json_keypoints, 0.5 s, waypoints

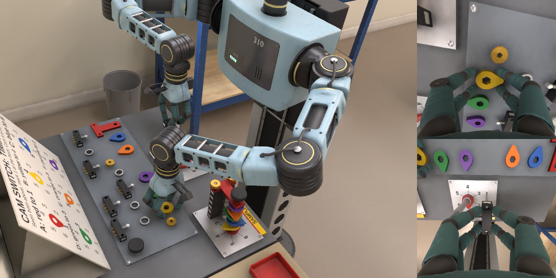R 310 -66 142, 1 0 -100, -7 -100 0, 13, tips 19 -14 131, 19 16 131, -19 15 131, -19 -15 131. L 445 108 19, 0 0 -100, 100 6 0, 34, tips 19 25 130, 19 -25 131, -19 -25 131, -19 26 131. Camera 853 699 887, -50 -56 -65, -79 60 9
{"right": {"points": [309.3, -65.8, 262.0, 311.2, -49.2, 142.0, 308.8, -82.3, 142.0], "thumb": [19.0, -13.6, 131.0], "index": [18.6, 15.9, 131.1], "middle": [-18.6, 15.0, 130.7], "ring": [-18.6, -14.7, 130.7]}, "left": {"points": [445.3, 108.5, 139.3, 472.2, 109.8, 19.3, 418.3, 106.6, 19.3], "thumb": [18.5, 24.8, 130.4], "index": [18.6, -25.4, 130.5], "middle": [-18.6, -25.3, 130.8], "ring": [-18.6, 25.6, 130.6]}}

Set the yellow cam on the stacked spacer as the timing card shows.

{"right": {"points": [309.8, -66.4, 219.7, 311.1, -56.3, 99.7, 309.6, -76.3, 99.7], "thumb": [19.0, -6.8, 128.5], "index": [18.6, 4.9, 127.1], "middle": [-18.6, 5.4, 127.2], "ring": [-18.6, -5.2, 127.0]}, "left": {"points": [445.3, 108.7, 137.1, 472.5, 110.2, 17.1, 418.0, 106.9, 17.1], "thumb": [18.5, 25.8, 131.4], "index": [18.6, -25.2, 131.4], "middle": [-18.6, -25.3, 131.5], "ring": [-18.6, 25.6, 131.6]}}
